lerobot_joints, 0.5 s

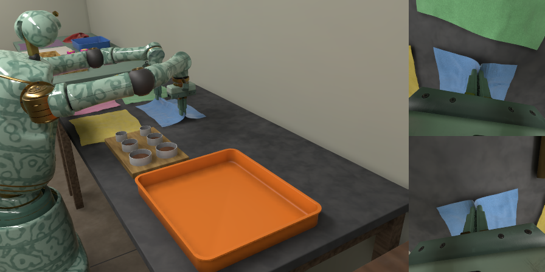R joints 119 19 -99 62 -113 106 -80, 679 -141 42, -1 1 -100, -100 2 1, 3. L joints 112 14 -85 59 -130 117 -86, 678 110 41, -2 -1 -100, 100 -2 -2, 2. Torso joints 124. Base. Camera 33 -1483 606, 44 80 -41, 87 -50 -4
{"right_j1.pos": 118.7, "right_j2.pos": 18.9, "right_j3.pos": -99.2, "right_j4.pos": 62.3, "right_j5.pos": -113.5, "right_j6.pos": 106.4, "right_j7.pos": -80.2, "right_grip.pos": 2, "left_j1.pos": 111.5, "left_j2.pos": 14.4, "left_j3.pos": -85.2, "left_j4.pos": 58.9, "left_j5.pos": -130.2, "left_j6.pos": 116.9, "left_j7.pos": -86.1, "left_grip.pos": 2, "t1.pos": 124.4, "forward.pos": 0.0, "left.pos": 0.0, "turn_left.pos": 0.0}

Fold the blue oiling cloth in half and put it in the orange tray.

{"right_j1.pos": 125.3, "right_j2.pos": 17.5, "right_j3.pos": -100.2, "right_j4.pos": 59.4, "right_j5.pos": -111.6, "right_j6.pos": 112.9, "right_j7.pos": -85.1, "right_grip.pos": 3, "left_j1.pos": 118.7, "left_j2.pos": 12.9, "left_j3.pos": -86.8, "left_j4.pos": 55.2, "left_j5.pos": -128.2, "left_j6.pos": 123.0, "left_j7.pos": -91.1, "left_grip.pos": 4, "t1.pos": 124.3, "forward.pos": 0.0, "left.pos": 0.0, "turn_left.pos": 0.0}
